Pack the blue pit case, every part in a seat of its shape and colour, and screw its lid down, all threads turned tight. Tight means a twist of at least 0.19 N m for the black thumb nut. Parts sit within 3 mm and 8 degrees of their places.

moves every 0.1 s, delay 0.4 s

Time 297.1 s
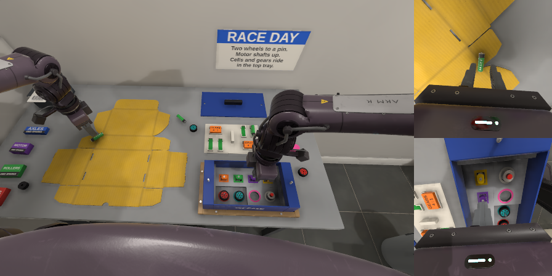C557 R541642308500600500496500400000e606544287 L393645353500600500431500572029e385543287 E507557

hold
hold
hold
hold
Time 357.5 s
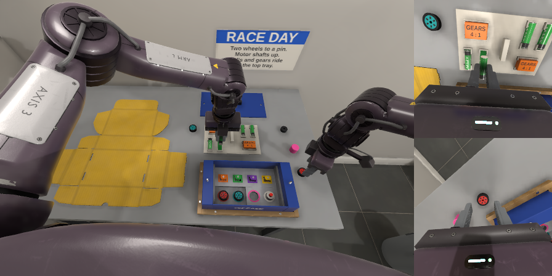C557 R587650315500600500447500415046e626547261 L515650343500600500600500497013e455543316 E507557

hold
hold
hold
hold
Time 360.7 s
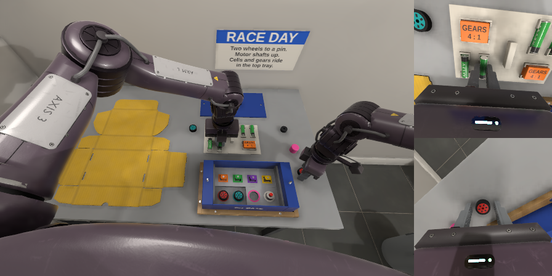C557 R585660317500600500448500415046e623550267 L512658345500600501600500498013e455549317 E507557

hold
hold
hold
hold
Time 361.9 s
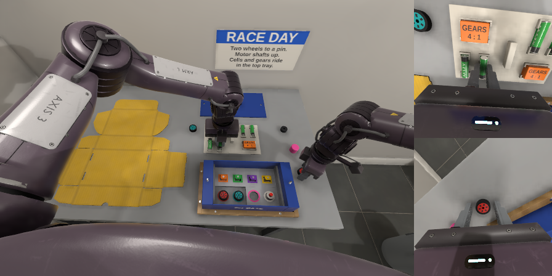C557 R585660317500600500448500415046e623550267 L512658345500600501600500498013e455549317 E507557

hold
hold
hold
L499499499
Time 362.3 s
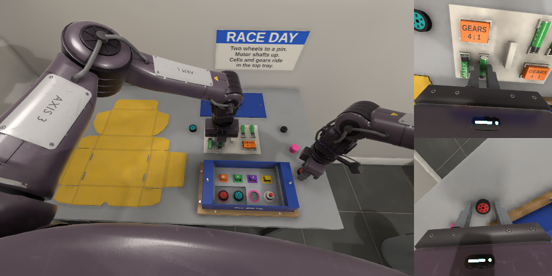C557 R585660317500600500448500415046e623550267 L512658345500600501600500498013e455549317 E507557

L499497499
L499496498
L499497497
hold
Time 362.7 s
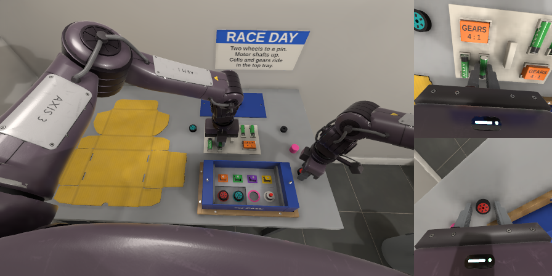C557 R585660317500600500448500415046e623550267 L512658345500600500600500498013e455549317 E507557

hold
L498501499
L498503499
L498504499
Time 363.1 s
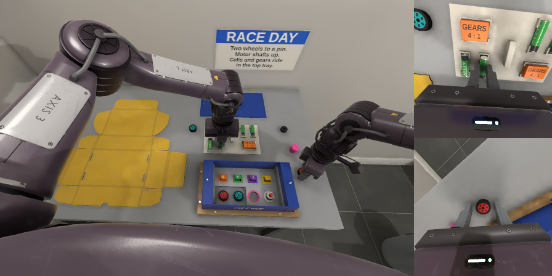C557 R587660315500600500447500415046e625551264 L515658343500600500600500497013e457549316 E507557

L499506499
L499506499
L499505499
hold
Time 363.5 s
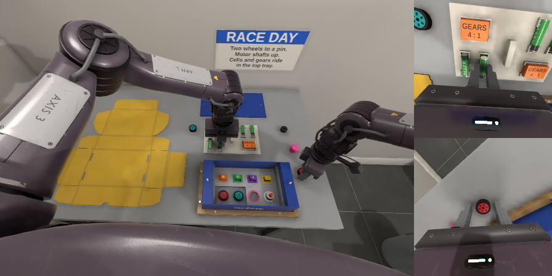C557 R585660317500600500448500415046e623550267 L512658344500600500600500498013e455548317 E507557

hold
L498500499
L498499499
L499498499
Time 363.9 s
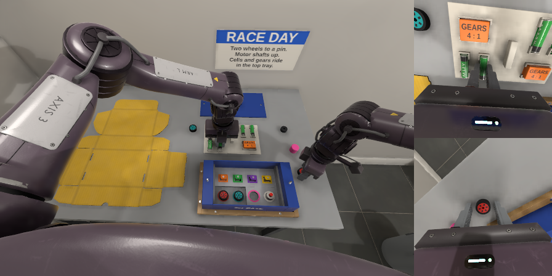C557 R585660317500600500448500415046e623550267 L513659344500600500600500498013e455549317 E507557

hold
hold
hold
hold
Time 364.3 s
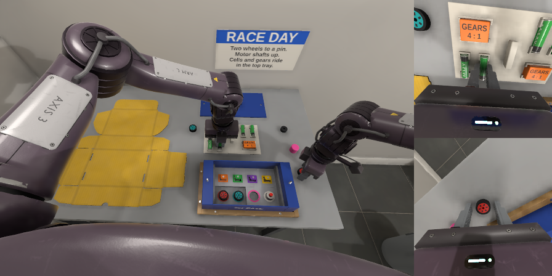C557 R585660317500600500448500415046e623550267 L512659344500600500600500498013e455549317 E507557

hold
hold
hold
hold
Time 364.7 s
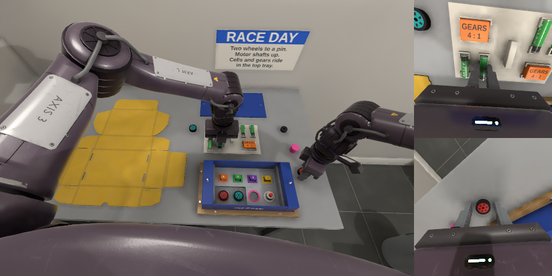C557 R587660315500600500447500415046e625551264 L515660343500600500600500497013e457550316 E507557

hold
hold
hold
hold
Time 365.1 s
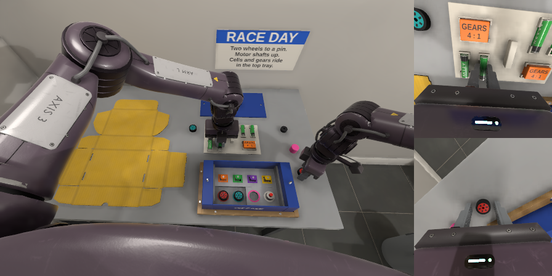C557 R587660315500600500447500415046e625551264 L515660343500600500600500497013e457550316 E507557

hold
hold
hold
hold
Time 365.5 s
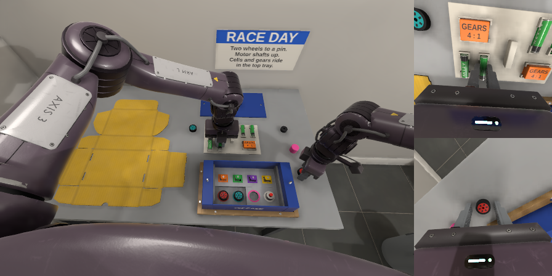C557 R587660315500600500447500415046e625551264 L515660343500600500600500497013e457550316 E507557

hold
hold
hold
hold
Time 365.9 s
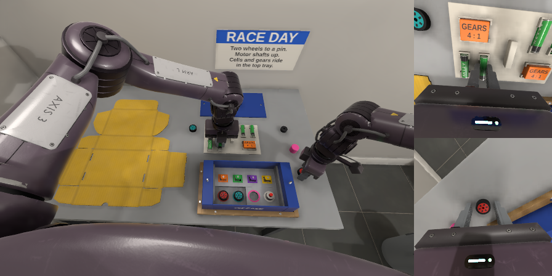C557 R587660315500600500447500415046e625551264 L515660343500600500600500497013e457550316 E507557

hold
hold
hold
hold
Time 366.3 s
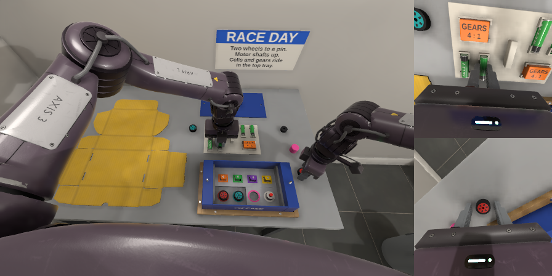C557 R587660315500600500447500415046e625551264 L515660343500600500600500497013e457550316 E507557

hold
hold
hold
hold
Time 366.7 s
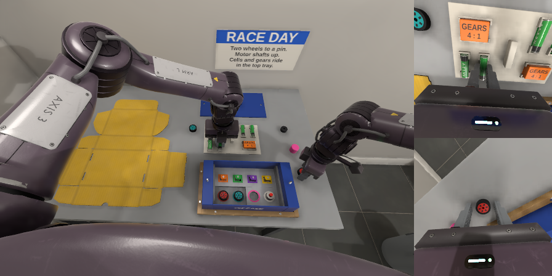C557 R587660315500600500447500415046e625551264 L515660343500600500600500497013e457550316 E507557

hold
hold
hold
hold
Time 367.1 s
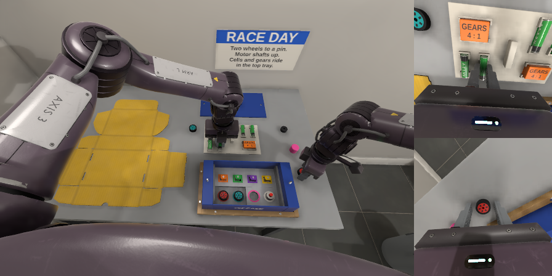C557 R587660315500600500447500415046e625551264 L515660343500600500600500497013e457550316 E507557

hold
hold
hold
hold
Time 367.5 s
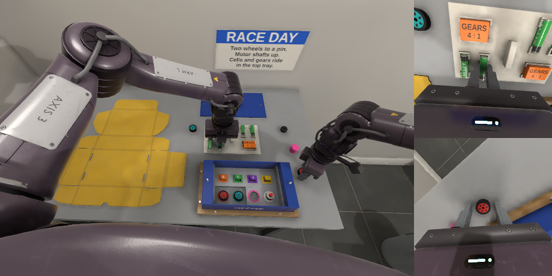C557 R587660315500600500447500415046e625551264 L515660343500600500600500497013e457550316 E507557

hold
hold
hold
R499499499500500500460 L499499499500500500510
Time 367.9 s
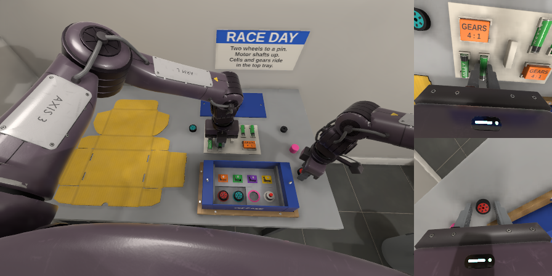C557 R587660315500600500447500415046e625551264 L515660343500600500600500497013e457550316 E507557

R499499499500500500460 L499499499500500500509
R499499499500500500460
hold
R499499499500500500461
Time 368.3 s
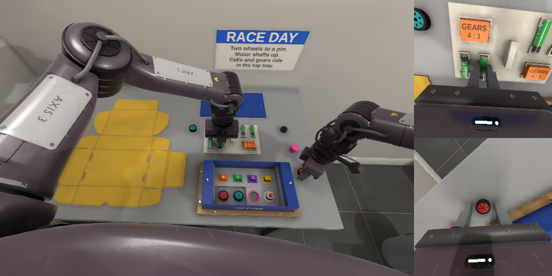C557 R587660315500600500447500415046e625551264 L515660343500600500600500497013e457550316 E507557

hold
R499495499 L499498499
R499489499 L499494499e501495501
R497478499501498500500e501490498 L498489500500497500500e500492500
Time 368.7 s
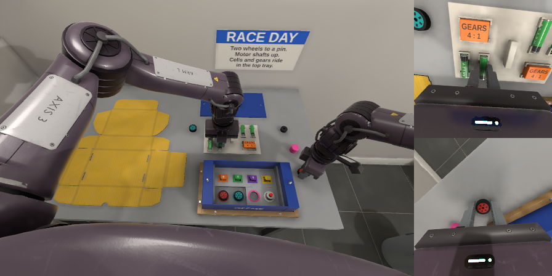C557 R587660315500600500447500415030e625551264 L515660343500600500600500497022e457550316 E507557

R492466497500495500500 L496485501500493500500
R483461495500493500500 L492484503500487500500
R471463491500491500500 L486485507500480500500
R461470488500490499500 L482489511500476500524
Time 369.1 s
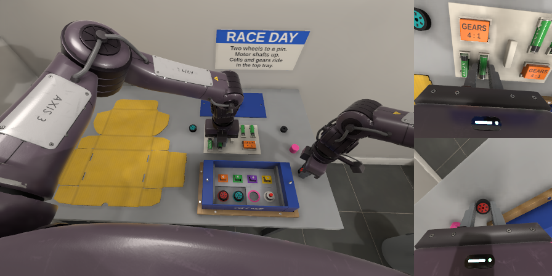C557 R587657315500600500448500415029e625549263 L515658343500600500600500498022e457548316 E507557

R454480487499491499500 L480492513500475500500
R451489486499491500500e483492527 L480494514500475500500
R450496485500491501500e478494530 L480494514500475499500
R450500484500491501500e476498531 L479495513500475500500
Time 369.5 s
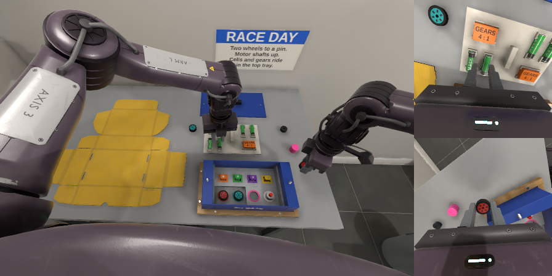C557 R573639313500600501461501408029e622542266 L507650348500600500596500527022e449545318 E507557

R449503484500491500500e470502535 L480496513500474500500
R449506484500491500500e464504536 L480498513500474500500
R449509485500491500500 L479499513500475500500
R451511485500491500500 L480500513500476500500
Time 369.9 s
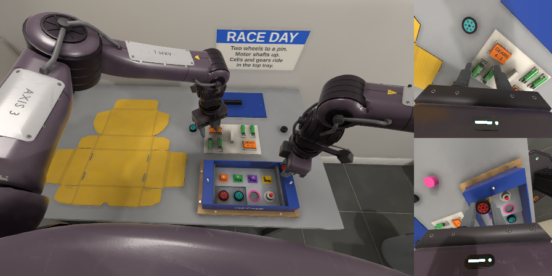C557 R557637306500600500471500404029e616541276 L502649352500600500582500557046e445547317 E507557

R452511485500491501500 L482500512500478500500
R458511487500492501500 L486501509500482500500
R468509489500494500500 L490503506500487500500
R478506492500496500500e476504510 L494503503501491500500
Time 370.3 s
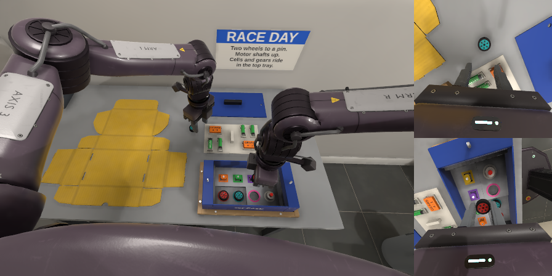C557 R535641300501600500485500401029e599544292 L494648358500600500554500584046e440549316 E507557

R488503496 L497501501501495500500
R496502498501499501500 L500500499
hold
L501500499500500501500
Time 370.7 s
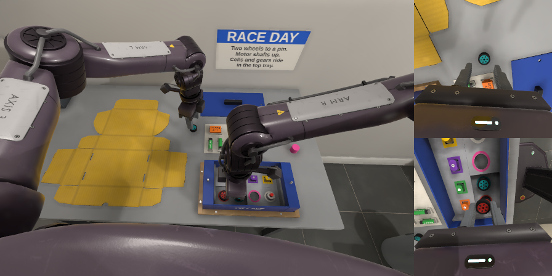C557 R515646297501600500496500400029e581548302 L486650366500600500530500595046e435552319 E507557

hold
R500499499
hold
L500499498
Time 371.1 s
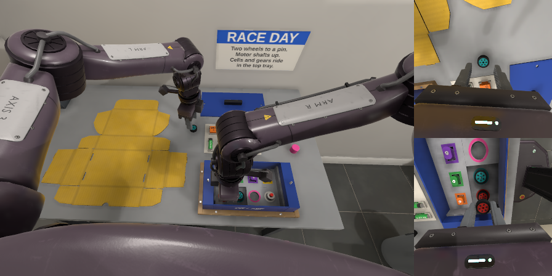C557 R514647297500600500496500400029e580549302 L486651366500600500529500596046e435553319 E507557

hold
L501498498
hold
hold
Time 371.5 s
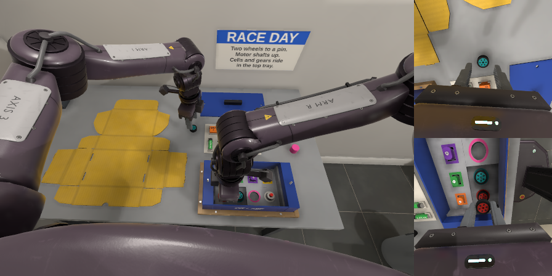C557 R517646294500600500497500400029e583548299 L488650363500600500529500596046e438552316 E507557

hold
hold
hold
hold
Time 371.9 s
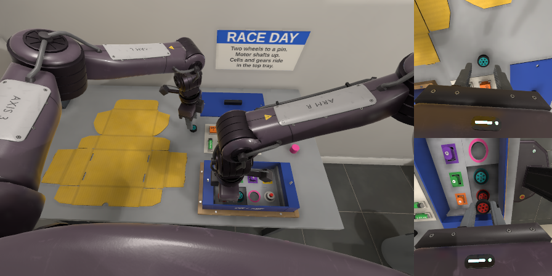C557 R517646294500600500497500400029e583548299 L488650362500600500529500596046e438552316 E507557

hold
hold
hold
hold
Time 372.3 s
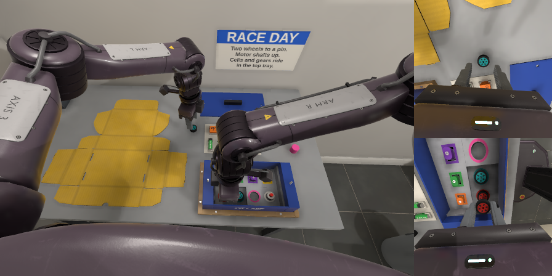C557 R517646294500600500497500400029e583548299 L488650362500600500529500596046e438552316 E507557

hold
hold
hold
hold
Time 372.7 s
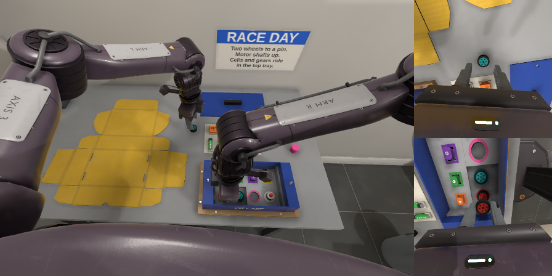C557 R517646294500600500497500400029e583548299 L488650362500600500529500596046e438552316 E507557

hold
hold
hold
hold
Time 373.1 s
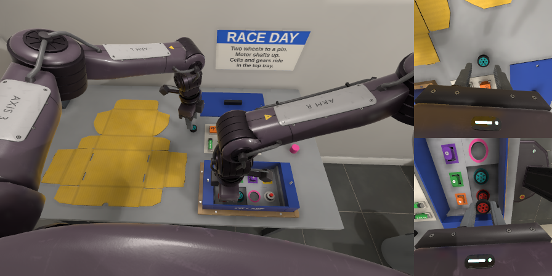C557 R517647294500600500497500400029e583548299 L488650362500600500529500596046e438552316 E507557

hold
hold
hold
hold
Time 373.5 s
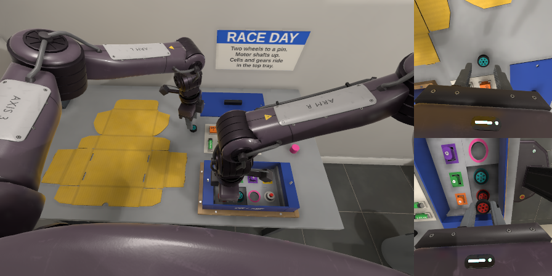C557 R517646294500600500497500400029e583548299 L488650362500600500529500596046e438552316 E507557

hold
hold
hold
hold
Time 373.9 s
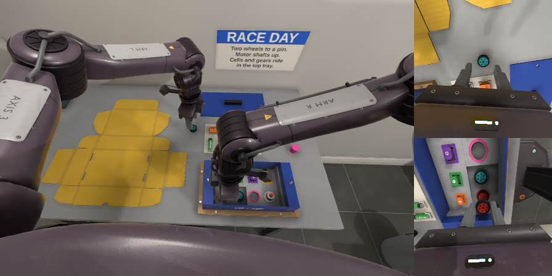C557 R517647294500600500497500400029e583548299 L488650362500600500529500596046e438552316 E507557

hold
hold
hold
hold
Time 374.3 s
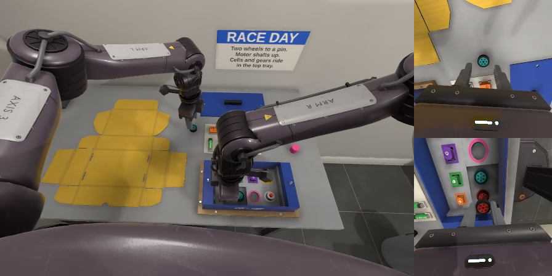C557 R517646294500600500497500400029e583548299 L488650362500600500529500596046e438552316 E507557

hold
hold
hold
hold
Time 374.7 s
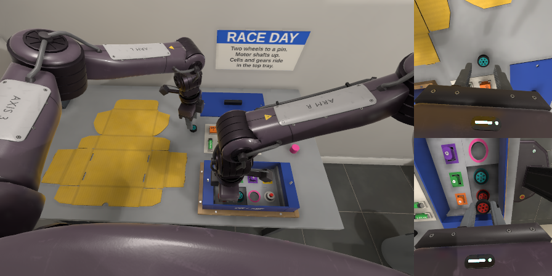C557 R517647294500600500497500400029e583548299 L488650362500600500529500596046e438552316 E507557

hold
hold
R500506499 L500505499
R500512500 L500511499
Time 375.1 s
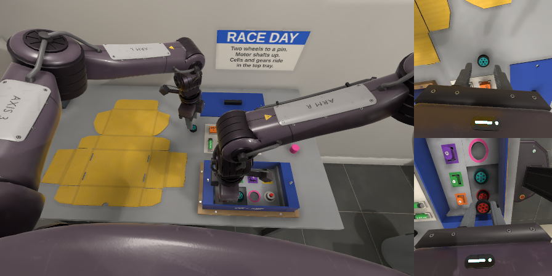C557 R517647294500600500497500400029e583548299 L488650362500600500529500596046e438552316 E507557

R501513500 L500518499
R500510499500500500500 L500521499
R500508498 L500517498
R500506499 L501510499
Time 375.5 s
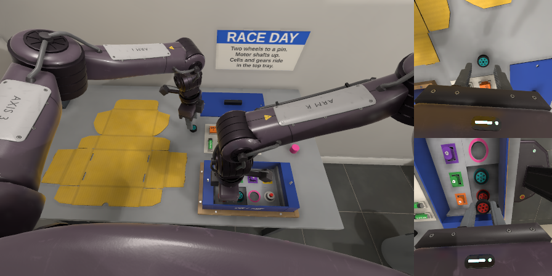C557 R517649294500600500497500400029e583550299 L488653362500600500529500596046e439553316 E507557

R500503499 L500504499
hold
L500499499
hold
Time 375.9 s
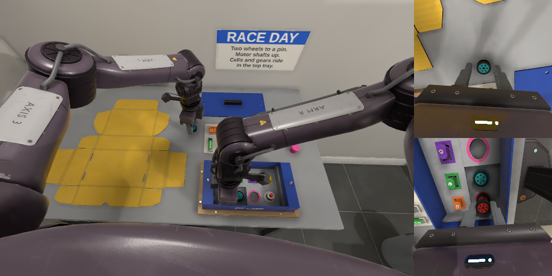C557 R517653294500600500497500400029e582552299 L489660362500600500529500596046e441558316 E507557

hold
hold
hold
R501500499
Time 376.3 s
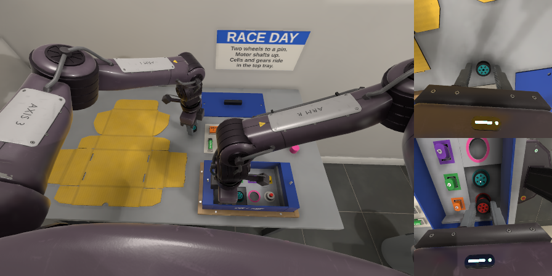C557 R517654294500600500497500400029e582552300 L489661362500600500529500596046e441558316 E507557

hold
hold
hold
hold
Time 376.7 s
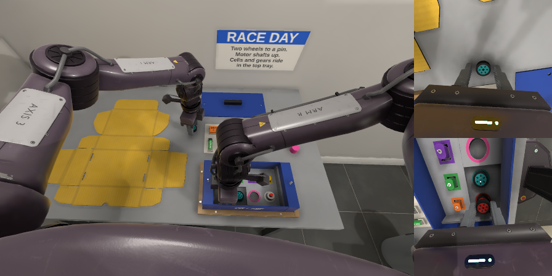C557 R517654294500600500497500400029e583552300 L489661362500600500529500596046e441558316 E507557

hold
hold
hold
hold
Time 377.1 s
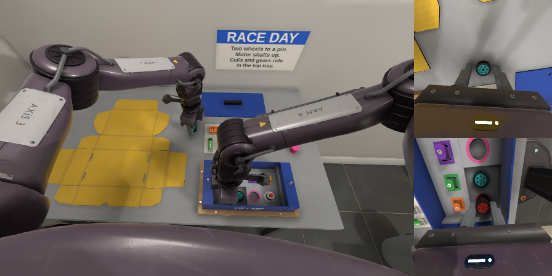C557 R517654294500600500497500400029e583553299 L489661362500600500529500596046e441558316 E507557

hold
hold
hold
hold
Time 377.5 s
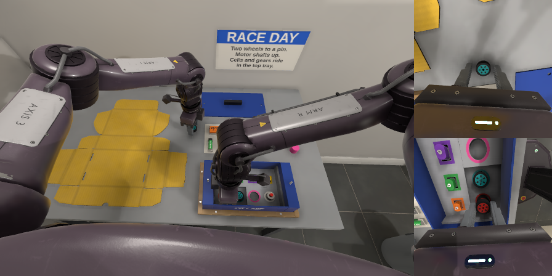C557 R517654294500600500497500400029e583553299 L489661363500600500529500596046e441558316 E507557

hold
hold
hold
hold
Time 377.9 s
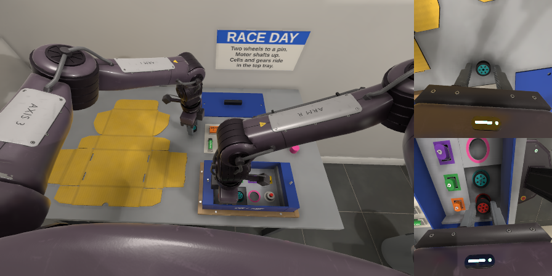C557 R517654294500600500497500400029e583553299 L489661363500600500529500596046e441558316 E507557

hold
hold
hold
hold
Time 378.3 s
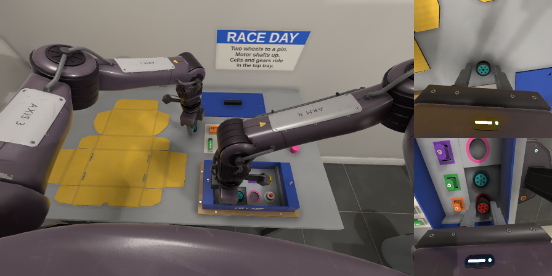C557 R517654294500600500497500400029e583553299 L489661363500600500529500596046e441558316 E507557

hold
hold
hold
hold
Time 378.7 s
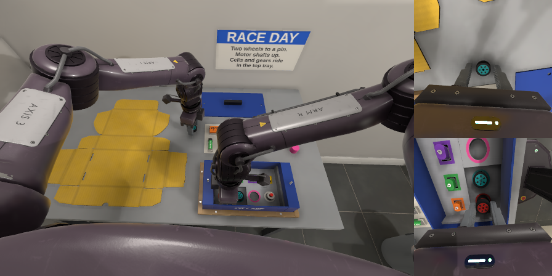C557 R517654294500600500497500400029e583553299 L489661363500600500529500596046e441558316 E507557

hold
hold
hold
hold
